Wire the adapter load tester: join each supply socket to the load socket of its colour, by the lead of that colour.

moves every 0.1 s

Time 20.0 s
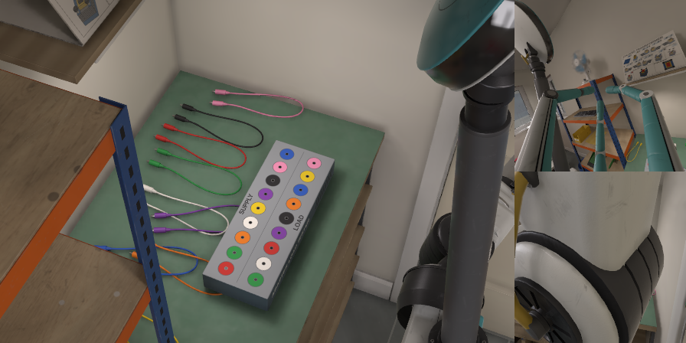C552 R586685460403478486474579556026t500481700i517510699m483510699e643783500

R411495535479506475500
R410504532479507475500
R410514530480507475500
R411522527480508475500
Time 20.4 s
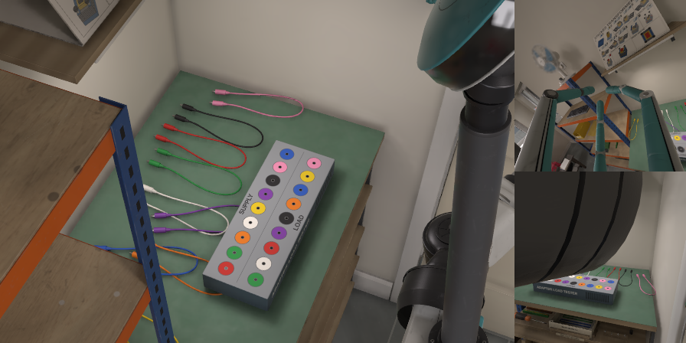C552 R554688473400507496505594534026t500481700i517510699m483510699e649766491

R413530524481508475500
R415538522481509476500
R418545519482510476500
R422552516483511476500e477447486
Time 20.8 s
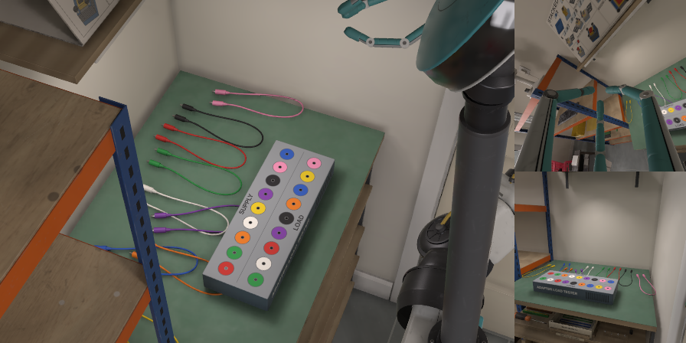C552 R525702481407537500537592510026t500481700i517510699m483510699e645746485

R427558513484512476500
R432564510484512476500
R437569508485513477500e456459503
R442574506486513477500e449468514
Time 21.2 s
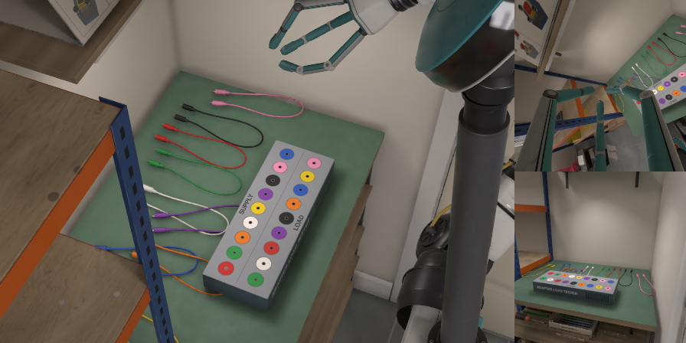C552 R501726486423563503562577486026t500481700i517510699m483510699e633727481

R448579503487514477500e443477523
R456583500488515476500e441482523
R463586497489515476500e440488525
R470588494491515477500e439494526
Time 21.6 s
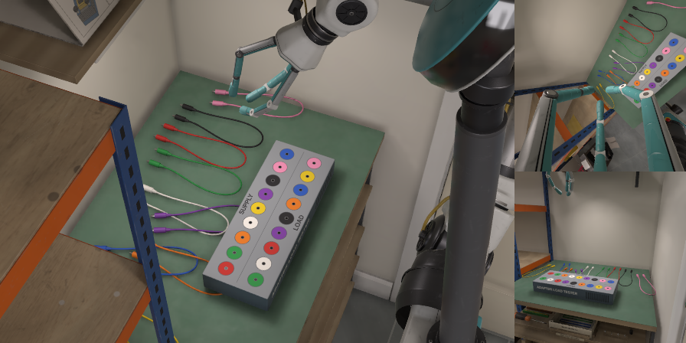C552 R485756487445583504577552463026t500481700i517510699m483510699e612719487

R477591491492515477500e439499526
R485593489493516477500e439504525
R492593486494516477500e438510526
R499589485495515478500e441517526
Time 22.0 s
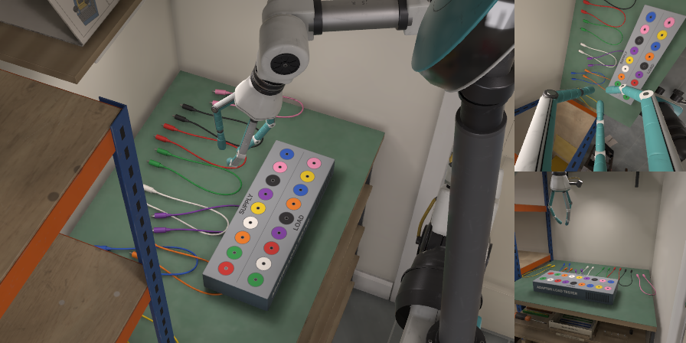C552 R480790484471596503579526445026t500481700i517510699m483510699e590718495

R505582484496514480500e446519523
R509568486497512483500e456520519
R510551488498509487500e467517514
R509533491499506491500e478515511
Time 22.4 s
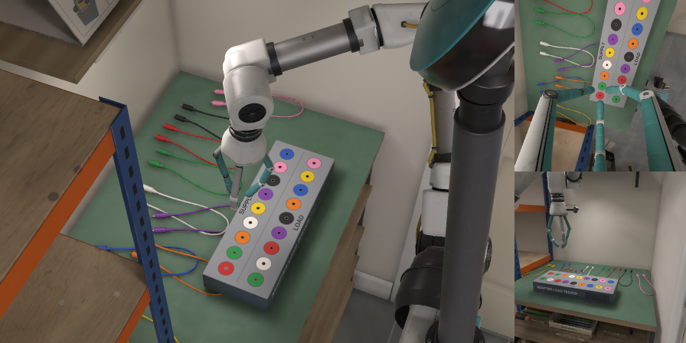C552 R484816479494600502574506433026t500481700i517510699m483510699e573724502

R506517494e489510507
Re496506505
hold
hold
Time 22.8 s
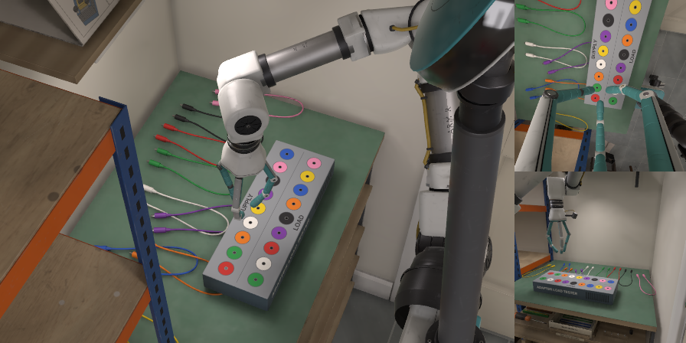C552 R486821478498600502572503431026t500481700i517510699m483510699e570726503

hold
hold
Rt500487502i512507502m488507502
Rt500453503i540523503m460523503
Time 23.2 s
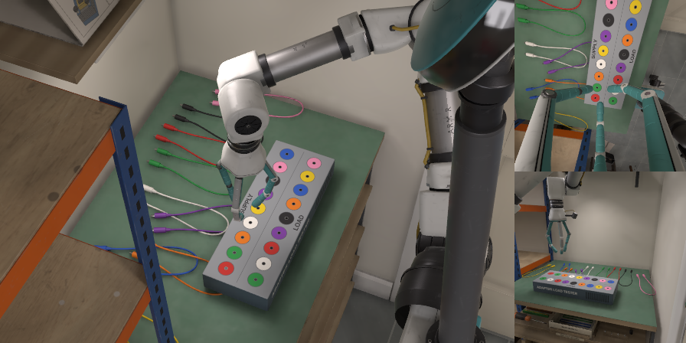C552 R486821478498600502572503431046t500470701i525515701m475515701e570726503

Rt500425495i569540493m431540493
Rt500428486i572541481m428541481
Rt500447481i548527480m452527480
hold
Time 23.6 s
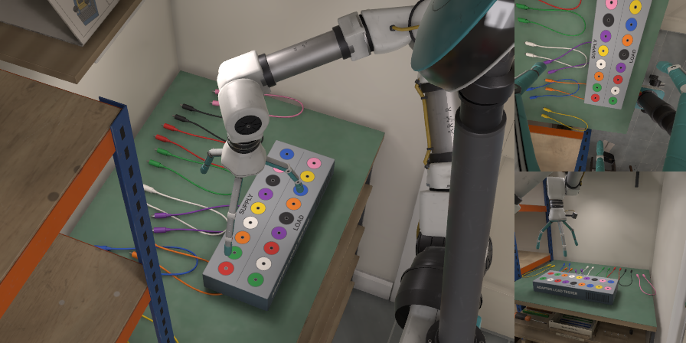C552 R486821478498600502572503431175t500380686i605560684m395560684e570726503

hold
Ri501501499m499501499
R501500498t500502501i498499501m502499501
R502507496500502500500t500509503i492496504m508496504
R503518493500504500500t500513506i489494507m511494507
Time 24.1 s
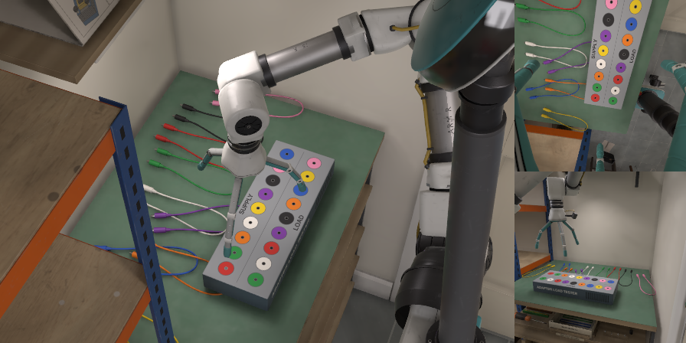C552 R486821478498600502572503430175t500380685i604560684m396560684e570726503

R506533489499508499500t500511506i491495507m510495507
R507546485499511498500t500509504i490494505m510494505e485518512
R508554485499512498500t500500501i499500501m500500501e481523515
R507557486499510499500t500503501i494497503m505497502
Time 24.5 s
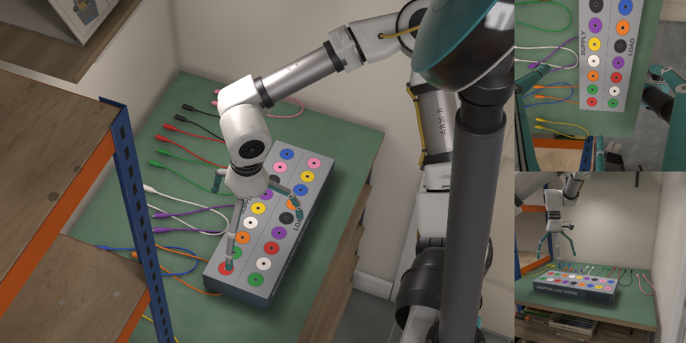C552 R488836474500600501563501423175t500391691i593554691m407554691e564730505

R506552490t500519506i474485509m525485509
R505546492t500501501i499499501m501499501e482520510
R502537495t500512505i486492505m515492506e486526514
R501530498t500509505i498499502m503499503
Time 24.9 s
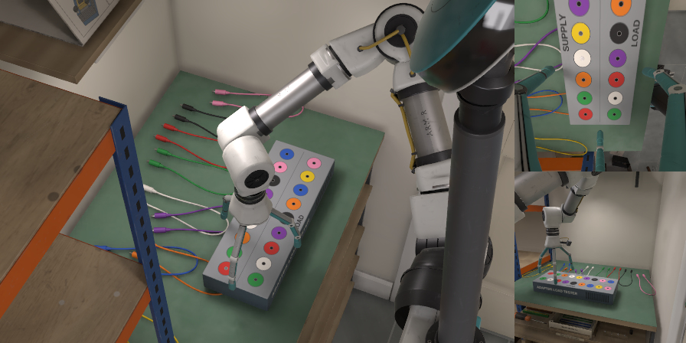C552 R489853471500600501559500420175t500400695i582548696m417548696e557736508

R501521499t500505505i500500503m501500503
R501515499t500493500i510504499m492505499
R501509499t500486495i514507495m486507495
Rt500484491i512507493m488507493
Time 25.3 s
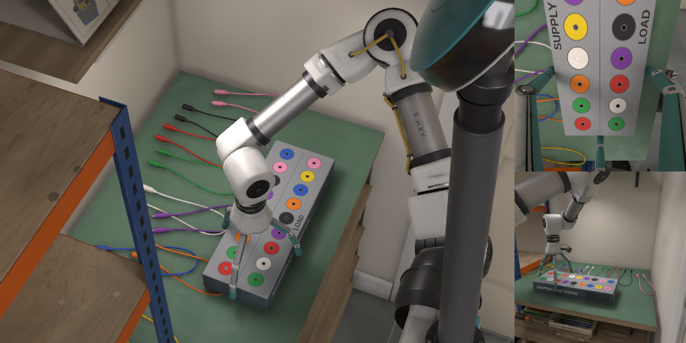C552 R489859471500600500560500420175t500398697i588551697m412551697e554739510

Rt500491494i507504495m493504495
Rt500499498
Ri500500499m500500499
Rt500504502i496498502m504498502
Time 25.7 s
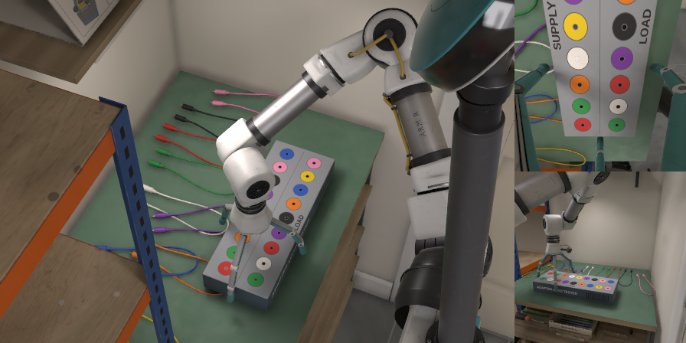C552 R489860471500600500560500420175t500390691i594554692m406555692e554739510

Rt500505504i495497504m505497504
hold
Rt500505503i496498503m504497503
Rt500506503i495497503m505497503
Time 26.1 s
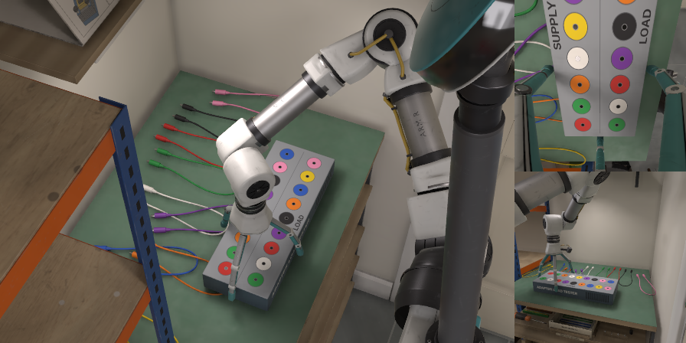C552 R489860471500600500560500420175t500397696i589551696m411551696e554739510

Rt500506503i495497503m505497503
Rt500504503i495497503m504498503
Rt500504502i496498502m504498502
Rt500505501i496498501m505497501
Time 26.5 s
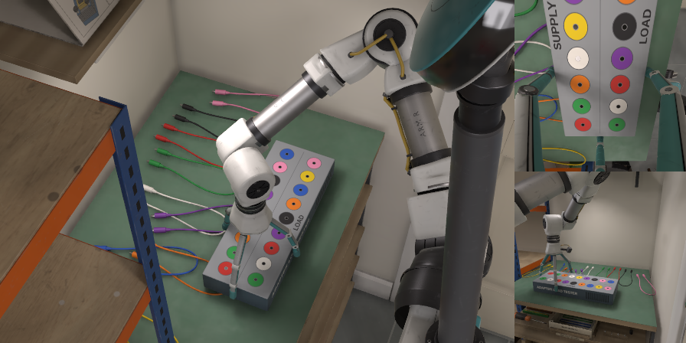C552 R489860471500600500560500420175t500402699i583548700m417548700e554739510

Rt500501500i496497500m505497500
Rt500499500i496498500m499500500
R501499498t500517505i483490506m518490506
Rt500537508i462478508m541476508
Rt500553506i440465504m562464503
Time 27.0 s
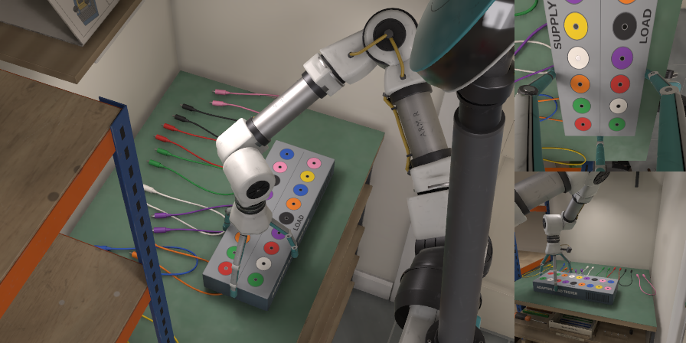C552 R489859471500600501560500420172t500406700i579546700m421546701e554739510

Rt500550506i440463503m560464503
Ri440461503
Rt500546506i440460503
R503498499499501500500
R503497500
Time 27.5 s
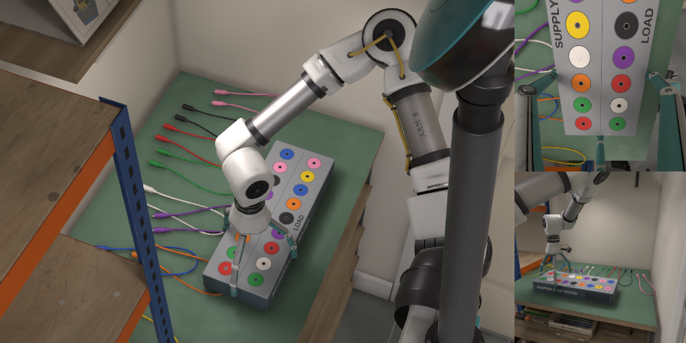C552 R489859471500600500560500420168t500409700i578548700m423545701e554740510

R503494500498501501500
R504491501497501501500i442460504m559465503
R504489502496502502500
R504487502496502502500t500547506i440463504m560465503
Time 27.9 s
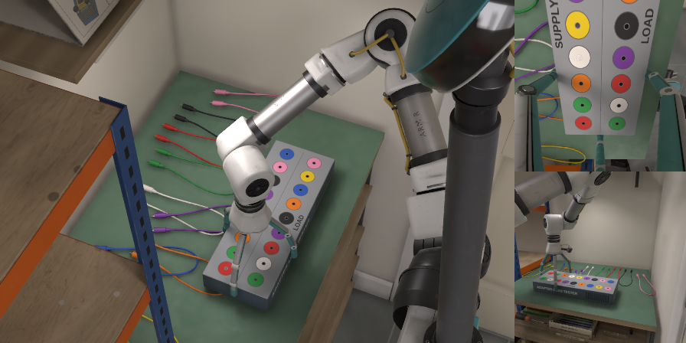C552 R489859471500600499560500420168t500409700i578548700m423545701e556740510

R504485502496502502500
R503484502495502502500
hold
hold
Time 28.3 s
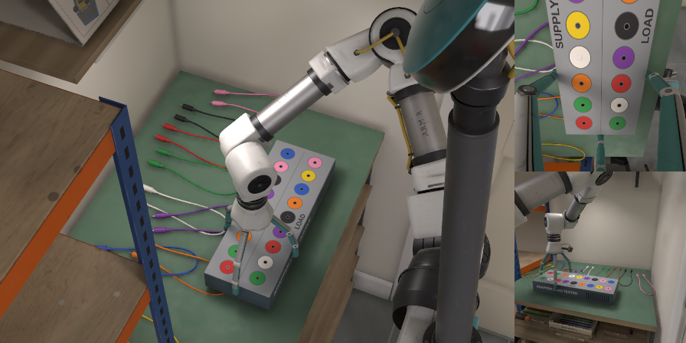C552 R489858471499600498561499421168t500410700i577549700m423546701e559740511

hold
hold
R501487502496502502500
R501486502
R502484503495502502500
